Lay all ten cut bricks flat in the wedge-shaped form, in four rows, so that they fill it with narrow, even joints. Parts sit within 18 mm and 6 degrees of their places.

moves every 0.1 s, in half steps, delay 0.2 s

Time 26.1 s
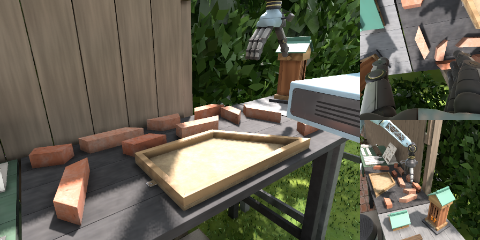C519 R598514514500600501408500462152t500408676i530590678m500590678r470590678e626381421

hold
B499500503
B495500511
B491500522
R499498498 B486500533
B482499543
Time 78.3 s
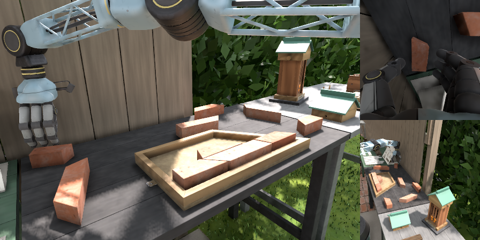C519 R394564418500600499524499403074t500450676i530548679m500547678r470547678e502481381

hold
R500514500t500502500i500497500m500498500r500498500
R500530500t500505500i500495500m500495500r500495500
R500544498
R500546498502502500500t500505500i500495500m500495500r500495500
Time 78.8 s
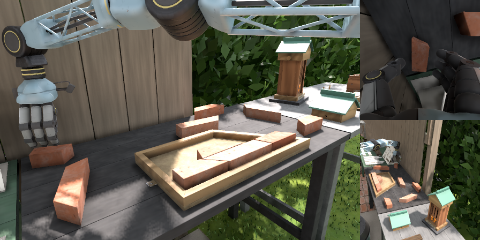C519 R394565419500600499524499403073t500450676i530548679m500547678r470547678e502481381

R500540500t500505500i500495500m500495500r500495500
R500530500t500505500i500495500m500495500r500495500
R500518500t500505500i500494500m500495500r500495500
R500508500t500505500i500494500m500495500r500495500
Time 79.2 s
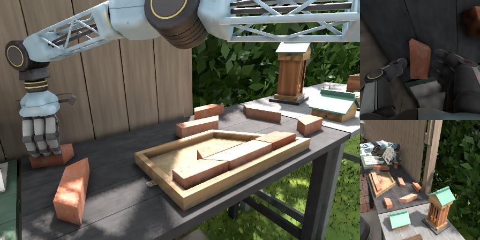C519 R394574418500600500523500403063t500455676i530542679m500541678r470542678e502486381

Rt500505500i500494499m500495500r500494500
Rt500505500i500494499m500495500r500494500
Rt500501500i500499500m500499500r500499500
Rt500512497i500494498m500494498r500494498
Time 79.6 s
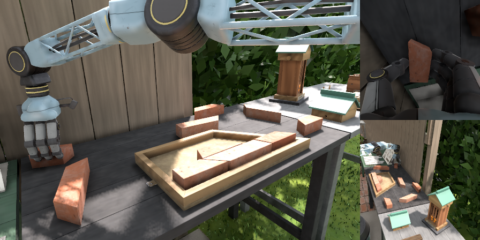C519 R394577418500600500523500403052t500460676i530535678m500536678r470536678e501487381

Rt500524493i500488497m500488497r500488497
Rt500533488i500482495m500483495r500483495
R500494500t500531489i500483496m500484496
R500474500t500531490i500482496m500483496r500483496
R500446500
R506408499498498500500
R515388497496496499500
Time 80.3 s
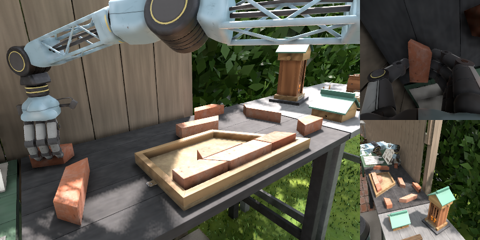C519 R394576418500600500523500403048t500463675i530534678m500534678r470534678e502486381

R530410495496496499500
R547450492494494499500
R556476490494494499500
R556476490494494499500
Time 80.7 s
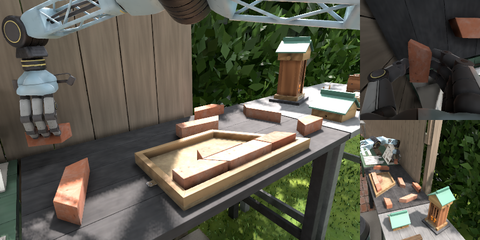C519 R397556418500600499525499403048t500463675i530534678m500534678r470534678e505469384

R567478487492494498500
R583488487491492496500e558424540
R598494484491490496500
R611492481489488495500
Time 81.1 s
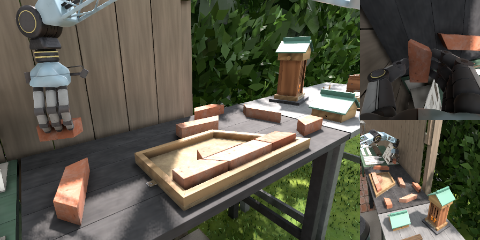C519 R409553415502600494529494405047t500463675i530534678m500534678r470534678e515449390

R620490479487488495500
R626492480487488495500
R624494480487488493500
R624492478487488493500
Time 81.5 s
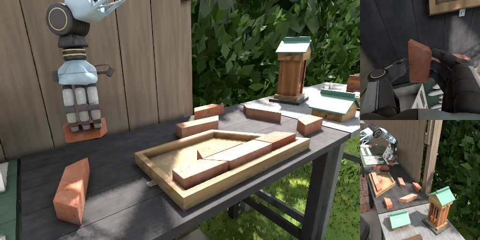C519 R433552410505599488537487408047t500463675i530534678m500534678r470534678e531432398

R622492477487488493500
R624494480487488493500
R624496480488488491500
R624498480490488491500
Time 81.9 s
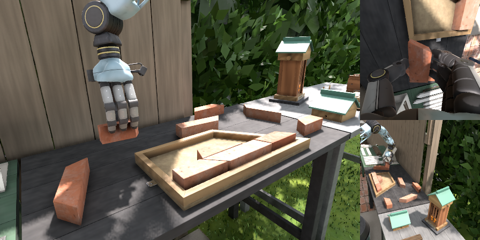C519 R459551405510598480544478413047t500463675i530534678m500534678r470534678e547418403

R618502478490488491500
R605514481489490493500
R585522487491492494500
R558522491
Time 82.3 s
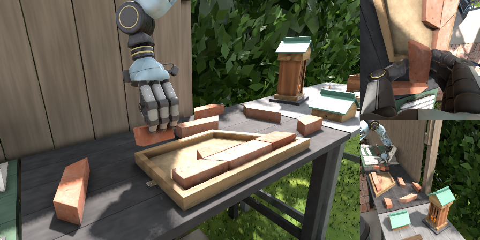C519 R486551399516595475550470419047t500463675i530534678m500534678r470534678e561409404

R534514494
R515506497
hold
hold
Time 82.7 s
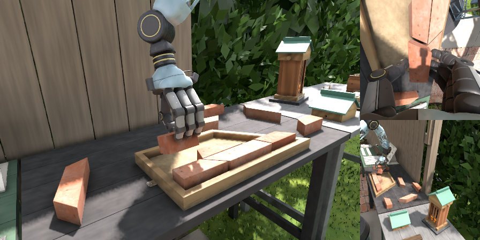C519 R499556396519594472552466422047t500463675i530534678m500534678r470534678e566408406

hold
hold
R496504501499500498500
R491514502
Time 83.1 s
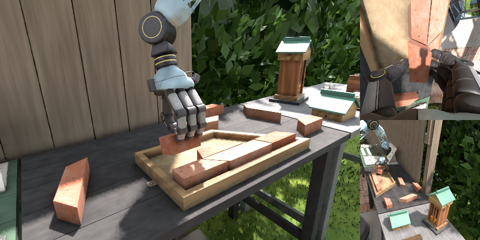C519 R500557396519594472552466422047t500463675i530534678m500534678r470534678e566408406

R493528503499502498500
R498538501
R500544500
R500542498
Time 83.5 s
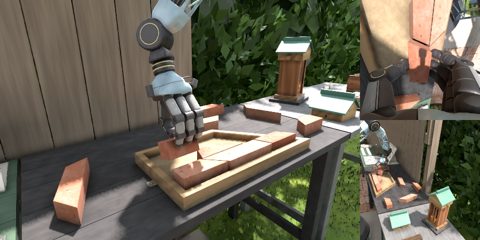C519 R499561397521593470551464422047t500463675i530534678m500534678r470534678e564411408

R503534497
R503524497
R500514498
R500508500
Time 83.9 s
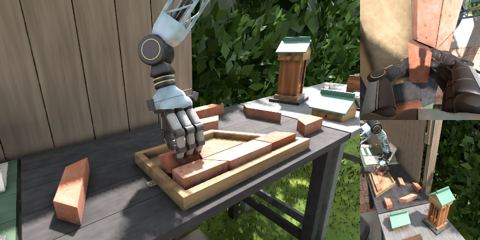C519 R499570396521593470551464422047t500463675i530534678m500534678r470534678e560417411

R500502500
hold
hold
R500502500t500524493i500487497m500487497r500487497
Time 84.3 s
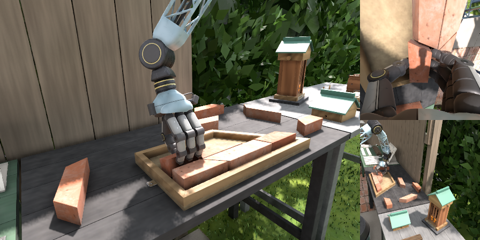C519 R499572396521593471551464422047t500463675i530534678m500534678r470534678e559419412

Rt500508498i500495499m500495499r500495499
R503502497t500499500i500501500m500501500r500501500
R504502493
R509498488t500499500
R512496484t500499500i500501500m500501500r500501500
R515496479t500497500i500503500m500503500r500503500
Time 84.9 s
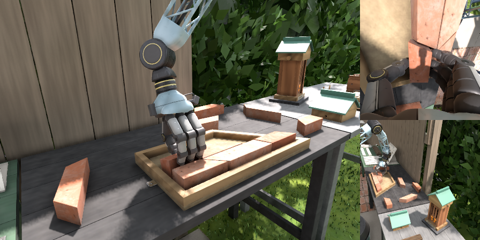C519 R500573395521593471551464422051t500461675i530535678m500536678r470536678e559418412

R518496477t500494500i500510500m500509500r500510500
R517498479t500489500i500516500m500515500r500515500
R515498479i500520500m500519500r500519500
R514480483t500494501i500522501m500521501r500522501
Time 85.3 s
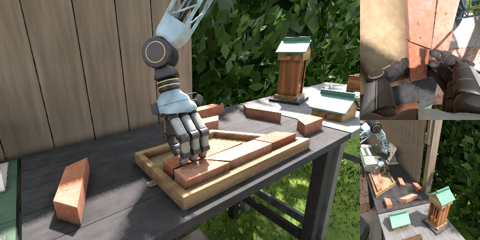C519 R502571392520594471551465422054t500457675i530534677m500534677r470534677e560416410

R513462489500500500500t500499500i500522501m500522501r500522501
R522438513503508503500i500518501m500517501r500517501
R535422545505516503500t500502500i500502500m500502500r500503500
R554444578505524503500i500493500m500493500r500493500
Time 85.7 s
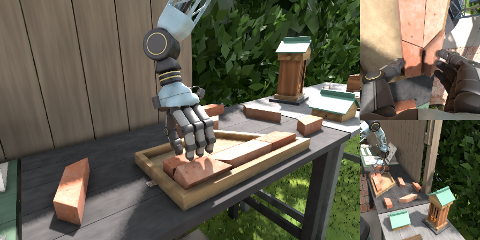C519 R504565390520593470551464422082t500449676i530554678m500554678r470555678e563412408

R566478597505530503500i500490500m500490500r500490500
R572496605505530503500
R574498604507530504500i500496500
R572498603510530502500
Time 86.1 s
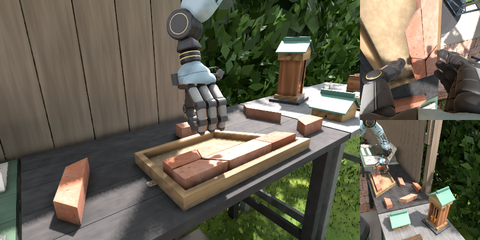C519 R516555407512595472536469412076t500451676i530550678m500550678r470550678e578402406

R570498605510530502500
R571498603508528500500
R572498603508528500500
R572498603510530500500
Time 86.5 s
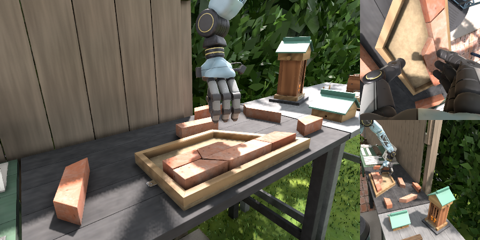C519 R532555429504597476515475404074t500450676i530548678m500548678r470548678e592399408

R571498601510530500500
R571496603510530500500
R571498603510530500500
R571498603511530498500
